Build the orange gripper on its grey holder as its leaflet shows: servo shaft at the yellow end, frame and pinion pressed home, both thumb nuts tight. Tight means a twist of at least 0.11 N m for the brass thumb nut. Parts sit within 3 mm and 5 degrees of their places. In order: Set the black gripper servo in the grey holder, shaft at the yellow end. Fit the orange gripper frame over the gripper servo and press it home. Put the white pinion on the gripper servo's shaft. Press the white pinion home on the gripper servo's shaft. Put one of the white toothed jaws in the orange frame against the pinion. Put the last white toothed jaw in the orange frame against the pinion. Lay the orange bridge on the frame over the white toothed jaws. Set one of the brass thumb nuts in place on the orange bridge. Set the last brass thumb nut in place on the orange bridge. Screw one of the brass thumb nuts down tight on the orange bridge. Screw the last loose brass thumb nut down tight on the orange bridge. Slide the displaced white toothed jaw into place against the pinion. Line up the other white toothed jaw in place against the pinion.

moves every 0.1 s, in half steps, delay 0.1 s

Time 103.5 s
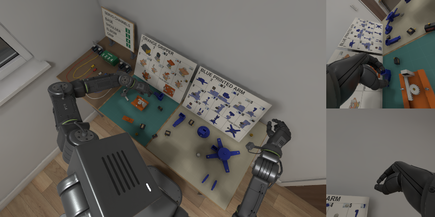C564 R602663312516554583568433530000t513531604i513547605m505537562r492533555l482533550e557698210 L465728386505598518401503511024t512479604i520442605m506442605r492466555l482467550e385656343

L523492534518432474500
L528490533519434472500
L527492535520434468500
L527492537518432466500
L521492542519432464500
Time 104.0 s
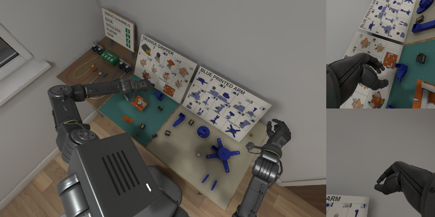C564 R602663312516554583568433530000t513531604i513547605m505537562r492533555l482533550e557698210 L470727394508594532408520467024t512479604i520442605m506442605r492466555l482467550e384661341

L519492543519432464500
L515494542519434464500
L513494539517436463500
L511496532514444467500
L509498528510452472500e557580454
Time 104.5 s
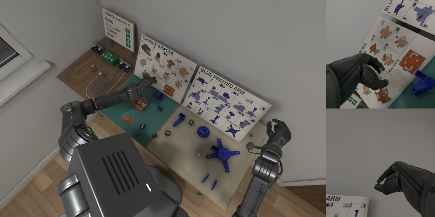C564 R602663312516554583568433530000t513531604i513547605m505537562r492533555l482533550e557698210 L475725403513587547438544436024t512479604i520442605m506442605r492466555l482467550e390682331

L505500518508464479500e547556466
L502500513506474485500
hold
L499502502
hold
